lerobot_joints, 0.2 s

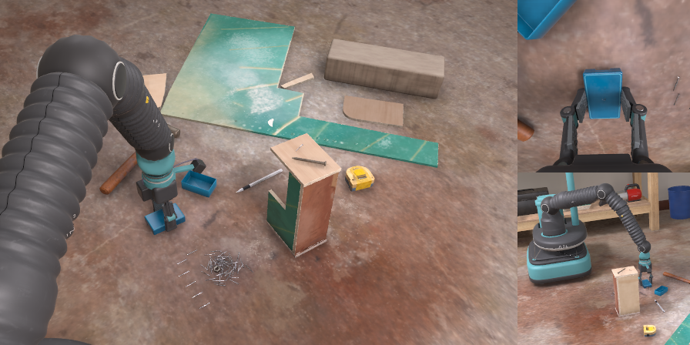R joints -51 71 79 0 30 -129, 460 490 19, 0 0 -100, 0 -100 0, 49. Torso joints 7. Camera 188 -277 982, 39 58 -72, 84 -54 3
{"j1.pos": -50.8, "j2.pos": 70.9, "j3.pos": 79.3, "j4.pos": -0.2, "j5.pos": 29.7, "j6.pos": -129.1, "grip.pos": 51, "t1.pos": 7.1}

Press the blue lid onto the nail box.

{"j1.pos": -50.7, "j2.pos": 68.4, "j3.pos": 79.7, "j4.pos": -0.2, "j5.pos": 31.8, "j6.pos": -126.9, "grip.pos": 41, "t1.pos": 7.1}
